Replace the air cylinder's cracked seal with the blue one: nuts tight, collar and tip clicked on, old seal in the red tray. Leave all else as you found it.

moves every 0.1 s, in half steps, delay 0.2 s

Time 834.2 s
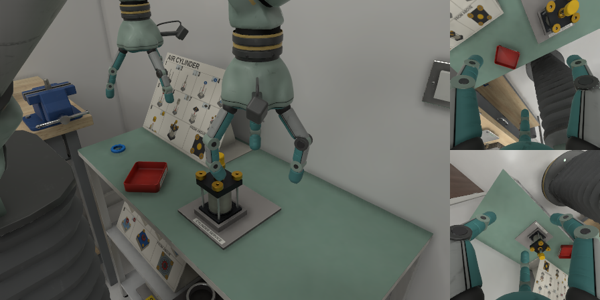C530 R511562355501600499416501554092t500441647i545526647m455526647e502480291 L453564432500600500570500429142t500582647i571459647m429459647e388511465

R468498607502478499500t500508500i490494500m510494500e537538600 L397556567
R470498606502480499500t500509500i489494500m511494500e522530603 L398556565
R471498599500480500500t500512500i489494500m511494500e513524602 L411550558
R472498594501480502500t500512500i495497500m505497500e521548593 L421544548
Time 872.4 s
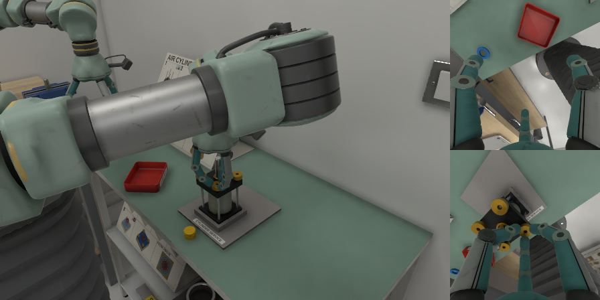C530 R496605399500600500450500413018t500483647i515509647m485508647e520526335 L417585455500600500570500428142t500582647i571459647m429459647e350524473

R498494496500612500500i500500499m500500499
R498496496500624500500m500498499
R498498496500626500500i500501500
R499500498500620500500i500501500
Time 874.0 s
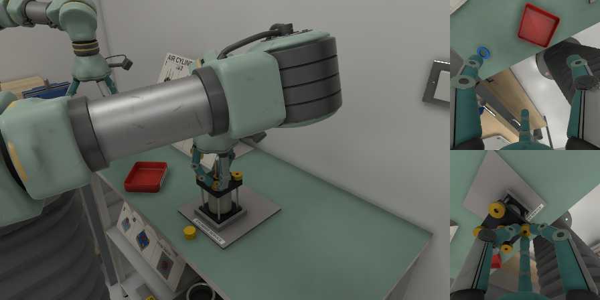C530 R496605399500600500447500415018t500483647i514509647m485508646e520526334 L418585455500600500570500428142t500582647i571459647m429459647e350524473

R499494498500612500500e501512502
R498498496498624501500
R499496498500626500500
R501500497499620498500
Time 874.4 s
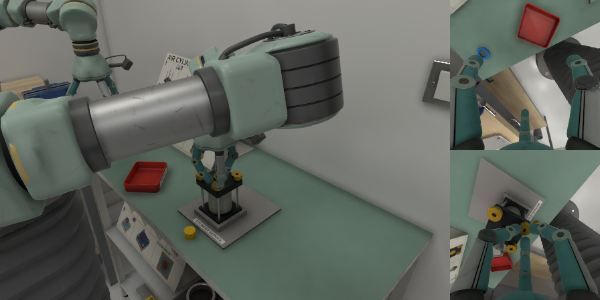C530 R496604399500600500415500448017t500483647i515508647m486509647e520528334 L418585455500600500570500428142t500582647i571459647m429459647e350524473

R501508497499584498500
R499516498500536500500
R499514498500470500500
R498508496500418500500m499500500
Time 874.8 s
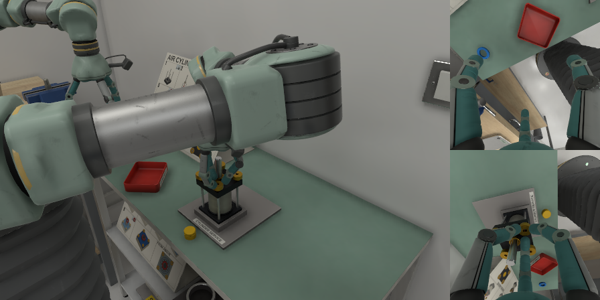C530 R496605399500600500400500509017t500483647i515508647m486509647e520531334 L418585455500600500570500428142t500582647i571459647m429459647e350524473

R498508496500384500500m499500501
R498506496500374500500
R500506496500370500500
R500504496498378501500m499502502
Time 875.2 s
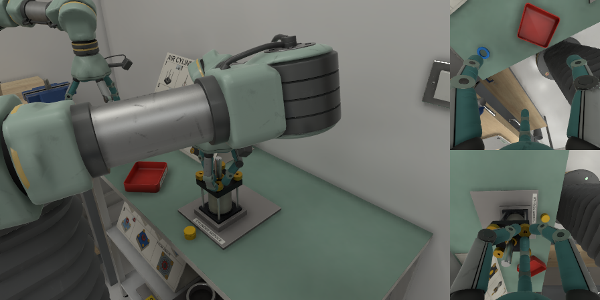C530 R496605399500600500407500463017t500483647i515509647m486507645e520529334 L417585455500600500570500429142t500582647i571459647m429459647e350524473

R500496496498414501500i499499500
R498488496498462501500
R498488496500526500500
R498490496500580500500
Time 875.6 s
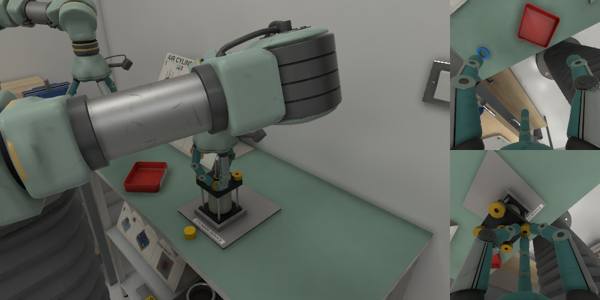C530 R496605399500600500447500415018t500483647i514509647m485508647e519526335 L418585455500600500570500429142t500582647i571459647m429459647e350524473

R500494496500612500500
R499496498500624500500i501500500m501499499
R499498498499626498500
R499500498499620498500
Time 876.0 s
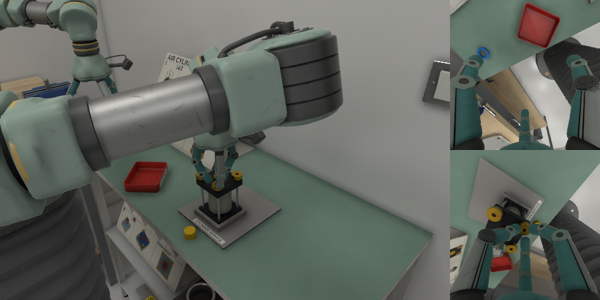C530 R496603399500600500415500448017t500483647i514508647m485509647e520528334 L418585455500600500570500428142t500582647i571459647m429459647e350524473

R499508498500582500500
R498516496500534500500
R501514497500470500500
R500508496500418500500e496482509
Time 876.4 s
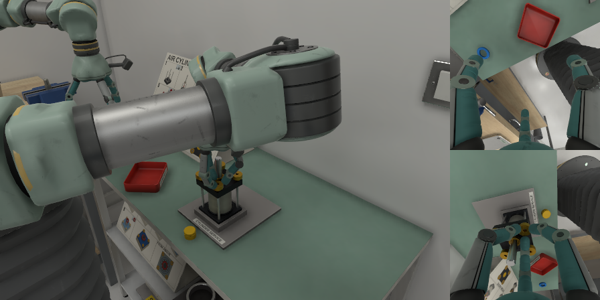C530 R496604399500600500400500508017t500483647i515508647m486508647e520532334 L418585455500600500570500428142t500582647i571459647m429459647e350524473

R498506496500386500500e496480509
R498506496500374500500
R499506498500372500500
R498504496500378500500m500501501
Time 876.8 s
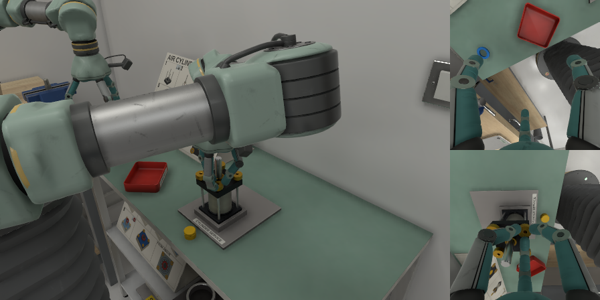C530 R496605399500600500407500463017t500484647i515509646m486508646e520529334 L417585455500600500570500428142t500582647i571459647m429459647e350524473

R498496496500414500500i499499500
R498488496500462500500
R500486496498526501500
R500488496500578500500
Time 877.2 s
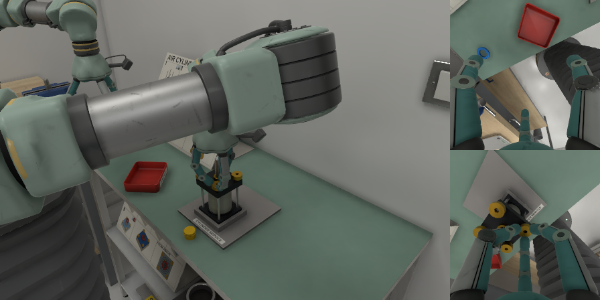C530 R496605399500600500447500415018t500483647i515509647m485508647e519526335 L418585455500600500570500428142t500582647i571459647m429459647e350524473

R500494496500612500500
R499498498500624500500
R499498498500626500500i501500500e501518502
R499500498500620500500
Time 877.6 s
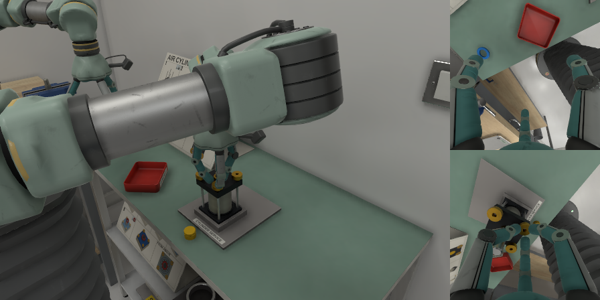C530 R496603399500600500415500448017t500483647i514508647m485509647e520528334 L418585455500600500570500428142t500582647i571459647m429459647e350524473

R499508498500584500500
R499516498500536500500
R499514498500470500500
R498508496500418500500m500499500
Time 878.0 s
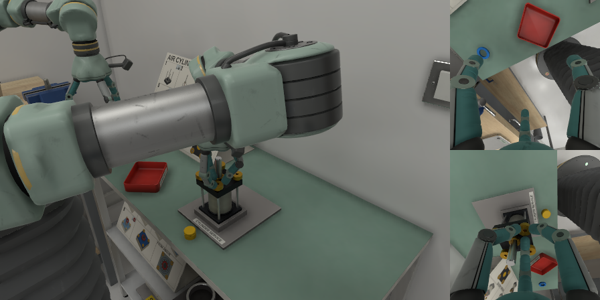C530 R496604399500600500400500509017t500483647i515508647m486509647e520531334 L418585455500600500570500429142t500582647i571459647m429459647e350524473

R498506496500384500500
R498506496500374500500
R498506496500370500500
R500504496500378500500
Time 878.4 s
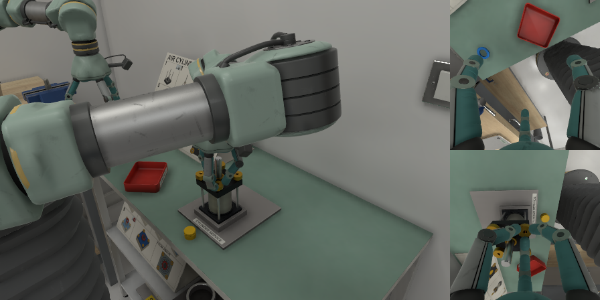C530 R496605399500600500407500463017t500483647i515508646m485508647e520528334 L417585455500600500570500428142t500582647i571459647m429459647e350524473

R500496496500414500500i499500501
R498488496500462500500
R498486496500526500500i499500500
R498490496500580500500m501501499
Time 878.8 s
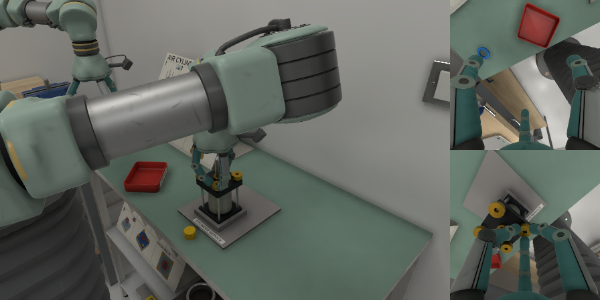C530 R496605399500600500447500415018t500483647i514509647m485508647e519525335 L418585455500600500570500428142t500582647i571459647m429459647e350524473

R501494497500612500500
R499498498500624500500i501500500
R499498498500626500500
R499498498500620500500e503520501
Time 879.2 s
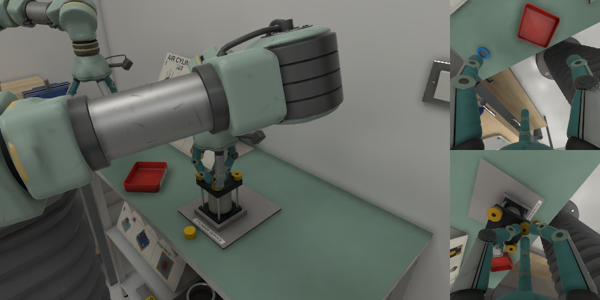C530 R496603399500600500415500448016t500483647i514508647m486508646e520528334 L418585455500600500570500428142t500582647i571459647m429459647e350524473

R498498496500584500500m500500501
hold
R498498496
R501496497500502500500
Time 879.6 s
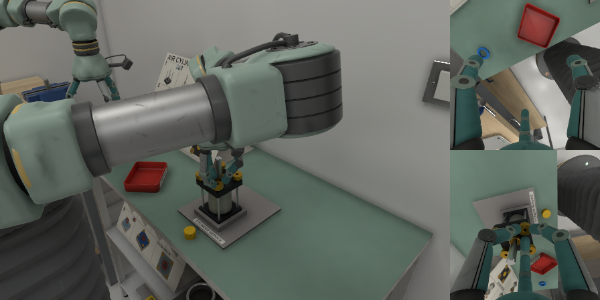C530 R496603399500600500400500509017t500483647i514508647m486509647e520530334 L418585455500600500570500428142t500582647i571459647m429459647e350523474

hold
R499498498
R499508498
R499516498500492500500
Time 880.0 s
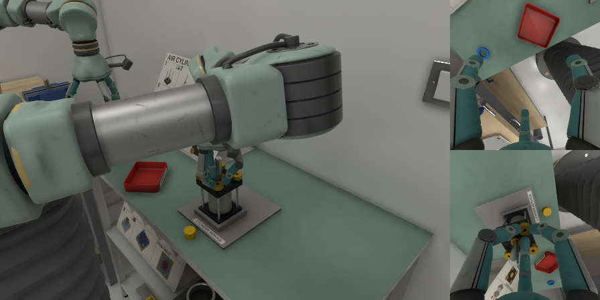C530 R496603399500600500401500512017t500483647i514508647m486509647e520530334 L418585455500600500570500428142t500582647i571459647m429459647e350523473

R499516498500456500500
R498508496500416500500
R498508496500386500500m499500500
R500506496500376500500
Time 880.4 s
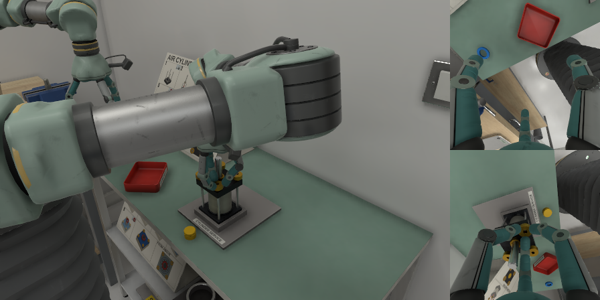C530 R496605399500600500400500497017t500483647i515509647m486508646e520530334 L417585455500600500570500428142t500582647i571459647m429459647e350523473

R500506496500372500500i500499500
R498504496500378500500m500501501
R498496496500414500500m500502501
R498488496500462500500i500498500
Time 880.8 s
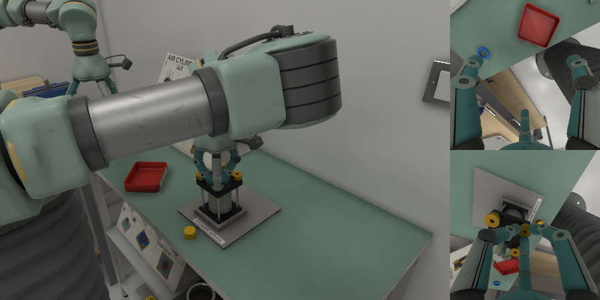C530 R496605399500600500428500430017t500483647i514509647m485507646e520526335 L418585455500600500570500428142t500582647i571459647m429459647e350524474

R498486496500528500500
R498490496500580500500
R500494496500612500500i500501500e501514502
R501496497500624500500i500501500m500499500
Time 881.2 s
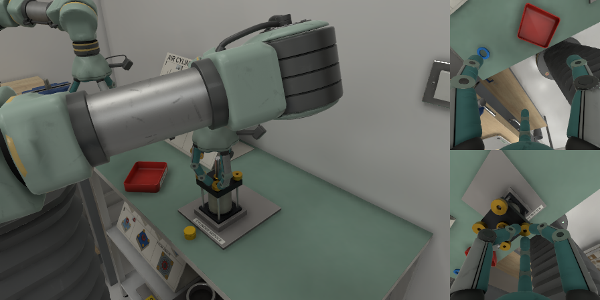C530 R496603399500600500439500421017t500483647i514508647m485509647e520525334 L418585455500600500570500428142t500582647i571459647m429459647e350523474

R499498498500626500500
R499500498500620500500
R499508498500584500500
R499516498500536500500
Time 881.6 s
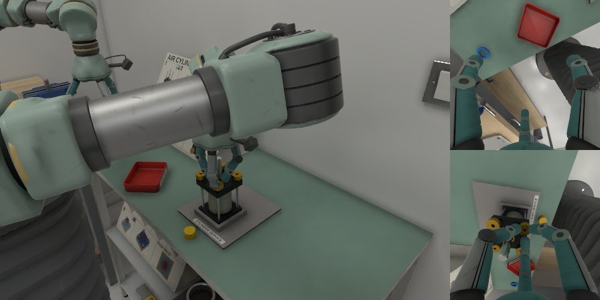C530 R496603399500600500401500484017t500483647i514508647m485508647e520529334 L418585455500600500570500428142t500582647i571459647m429459647e350524473

R498514496500470500500
R498508496500418500500
R498506496500386500500
R499506498500374500500
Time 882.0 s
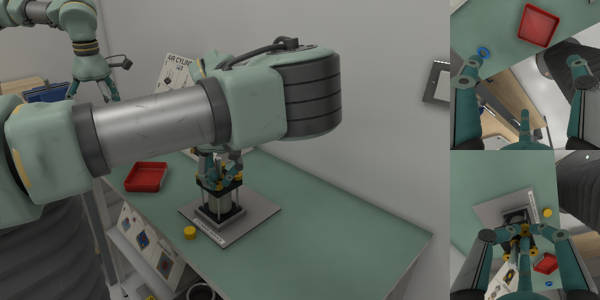C530 R496605399500600501400500498017t500483647i514509646m486508647e520530334 L417585455500600500570500428142t500582647i571459647m429459647e350524473

R499506498500370500500
R498504496500376500500i500499500m500501500
R498496496498414501500
R500488496498462501500m500502500
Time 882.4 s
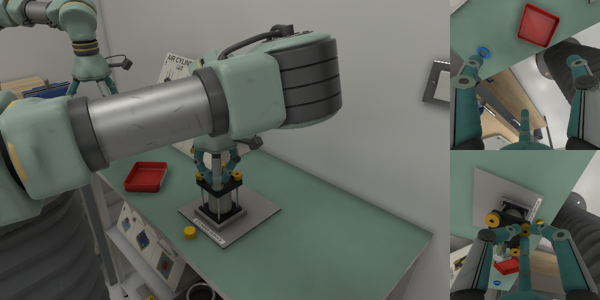C530 R496605399500600501428501431017t500483647i514509647m485507646e520526335 L418585455500600500570500428142t500582647i571459647m429459647e350524473

R500486496500528500500
R498488496500580500500
R498494496500612500500m500499500e501512502
R498498496499622498500
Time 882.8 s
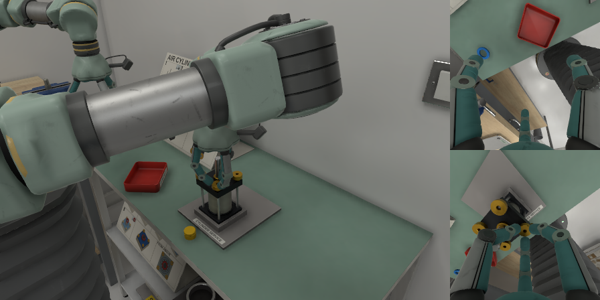C530 R496603399500600500438500421017t500483647i514508646m486509646e520525334 L418585455500600500570500428142t500582647i571459647m429459647e350524473

R499498498499626498500
R499500498500620500500
R499508498500584500500
R501516497500536500500
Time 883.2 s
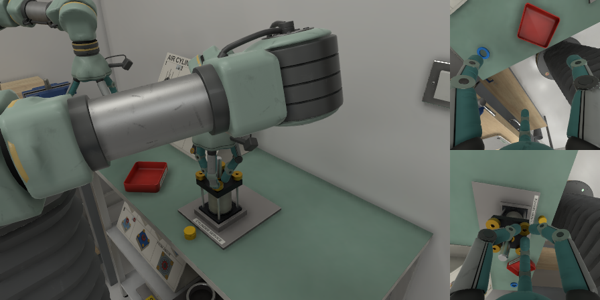C530 R496603399500600500401500484017t500483647i514508646m485508646e520528334 L418585455500600500570500428142t500582647i571459647m429459647e350524473

R499514498500470500500
R499508498500418500500
R498506496500384500500
R498506496500374500500m500501501
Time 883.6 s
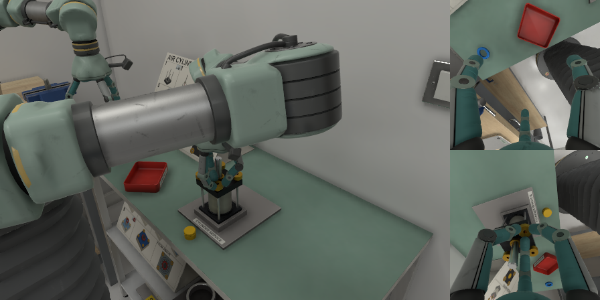C530 R496605399500600500400500498017t500483647i514508646m486507646e520529334 L417585455500600500570500428142t500582647i571459647m429459647e350524473

R500506496500370500500
R500504496500378500500m500502502
R500496496500414500500
R498488496500462500500
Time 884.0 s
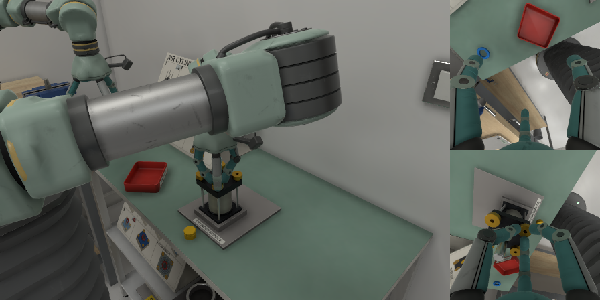C530 R496605399500600500428500431017t500483647i514509646m486507646e519526335 L418585455500600500570500428142t500582647i571459647m429459647e350524473

R498488496500526500500m500503501
R498490496500580500500
R500494496500612500500m500500499
R500496496500624500500m500499499e501514502
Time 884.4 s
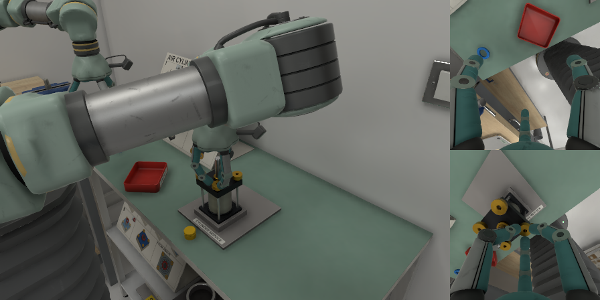C530 R496604399500600500439500421017t500483647i514508646m486509648e519525335 L418585455500600500570500428142t500582647i571459647m429459647e350524473

R499496498500626500500
R499500498500620500500
R499508498500584500500
R499516498500534500500
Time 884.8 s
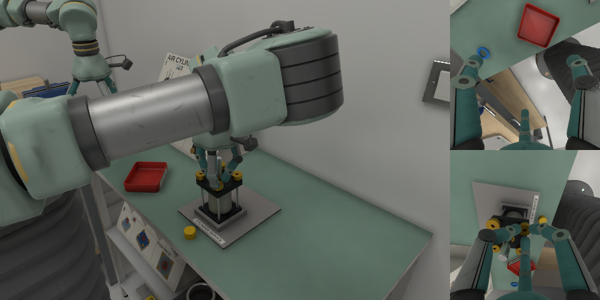C530 R496603399500600500401500484017t500483647i514508646m486509647e520527334 L418585455500600500570500428142t500582647i571459647m429459647e350524473

R499514498500470500500
R499508498500418500500
R498508496500386500500m499500501
R498506496500374500500
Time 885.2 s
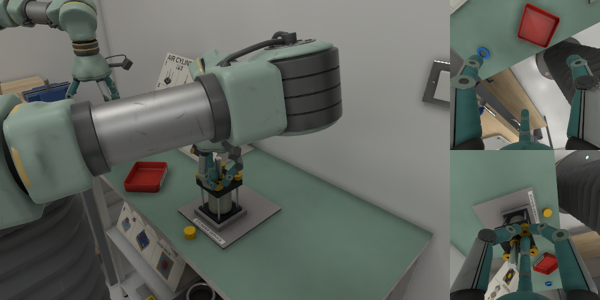C530 R496605399500600500400500498016t500483647i514508646m486508646e520529334 L417585455500600500570500429142t500582647i571459647m429459647e350524473

R500506496500370500500
R500504496498376501500i500500501
R498496496500414500500
R498488496500462500500m499501501
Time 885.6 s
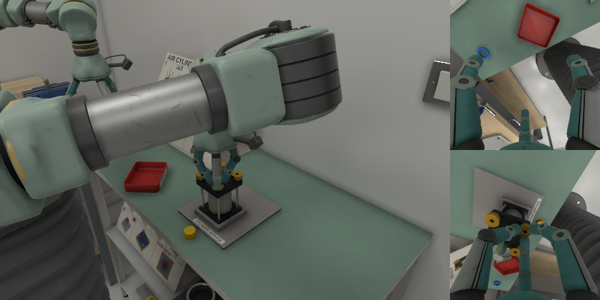C530 R496605399500600500428500431017t500483647i514508646m486507646e519525335 L418585455500600500570500428142t500582647i571459647m429459647e350524473

R498488496500528500500
R501490497500580500500i500499499m500501500
R501494497500612500500
R499496498500622500500
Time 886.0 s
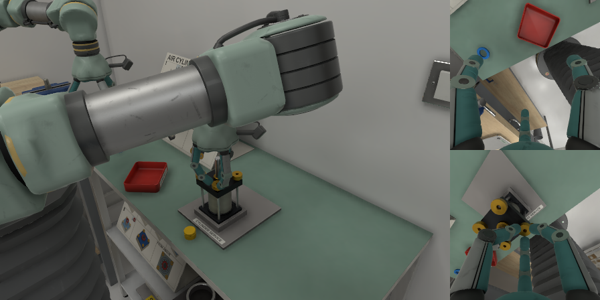C530 R496604399500600500438500421017t500483647i514508647m485508647e519524335 L418585455500600500570500428142t500582647i571459647m429459647e350524473

R498498496500626500500
R499500498500620500500
R498508496500584500500
R498516496500536500500e499512507
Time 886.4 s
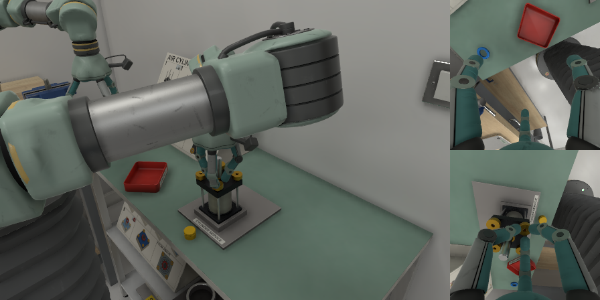C530 R496603399500600500401500484017t500483647i514508646m485509647e520528334 L418585455500600500570500428142t500582647i571459647m429459647e350524473

R499514498500470500500
R499508498500418500500
R499506498500384500500
R498506496500374500500m500500501
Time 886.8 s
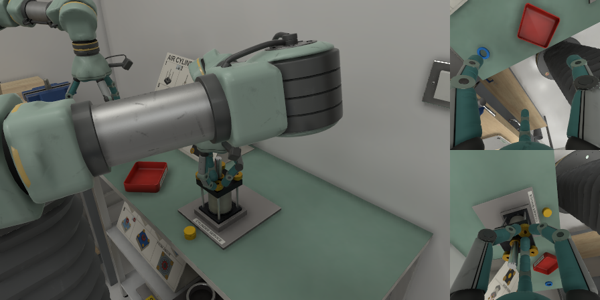C530 R496605399500600500400500498017t500483647i514508646m485508646e520528334 L418585455500600500570500428142t500582647i571459647m429459647e350524473

R499506498500370500500
R498506496500378500500i500500501
R498506496500414500500
R498506496500456500500
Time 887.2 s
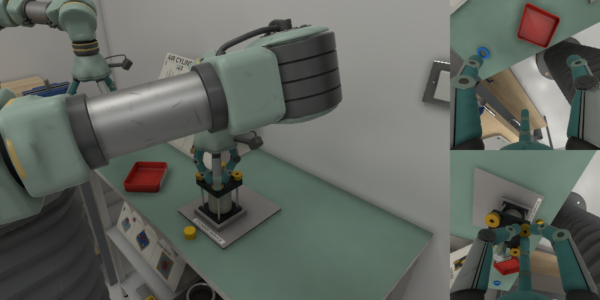C530 R496605399500600500428500430017t500483647i514509646m486508646e519525335 L418585455500600500570500428142t500582647i571459647m429459647e350524474

Ri500499500
R500506496498494501500
hold
hold
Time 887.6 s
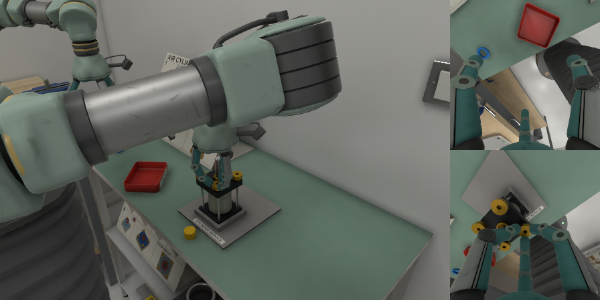C530 R496605399500600501450500414017t500483647i514509647m486508647e519524335 L418585455500600500570500428142t500582647i571459647m429459647e350524474

Rm501501500
Ri500498500
R498496496t500501499
R498488496500506500500
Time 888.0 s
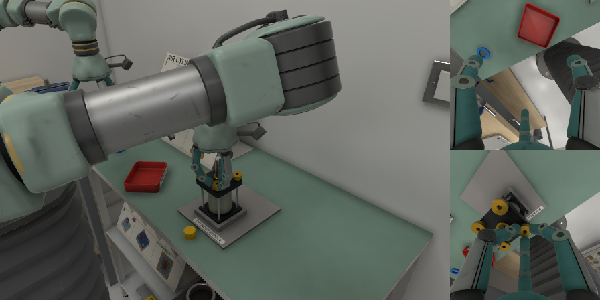C530 R496605399500600500450500413017t500483647i514509647m486508646e519524335 L417585455500600500570500428142t500582647i571459647m429459647e350524473

R498486496500542500500
R500488496500584500500t500501500
R500494496499612498500t500500501i500501500
R499496498499622498500m500499500
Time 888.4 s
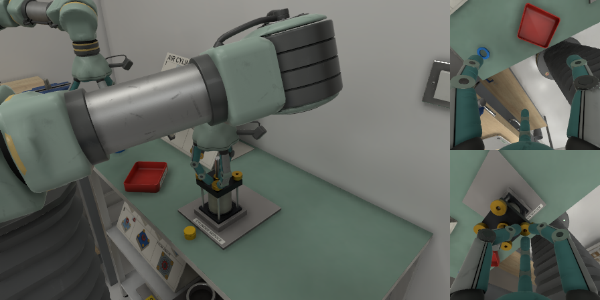C530 R496603399500600500432500427016t500484646i514507647m486509647e519524335 L418585455500600500570500428142t500582647i571459647m429459647e350524473

R499498498499626498500
R499500498500620500500
R498510496500584500500
R498516496500536500500e500516504
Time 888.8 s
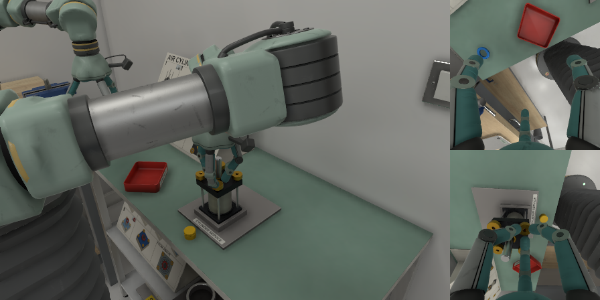C530 R496603399500600500400500493016t500484647i514508647m486508647e520528334 L418585455500600500570500428142t500582647i571459647m429459647e350524473

R499514498502470499500e497502508
R499510498500418500500m499500501e496488509
R500508496500384500500m498501501
R500508496498374501500
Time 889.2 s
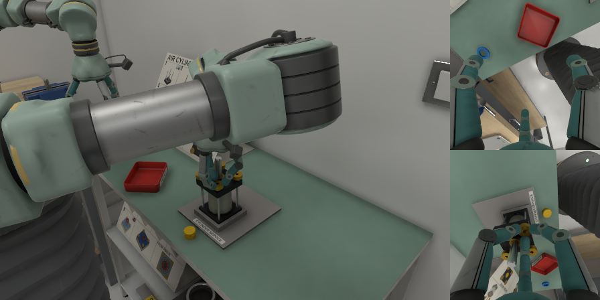C530 R496605399500600501401500490016t500483647i514509647m487507645e520528334 L417585455500600500570500429142t500582647i571459647m429459647e350524473

R500508496500370500500
R500506496500378500500t500500499i500499500m498503502
R500498496500414500500m497503503
R500488496500462500500i500498500
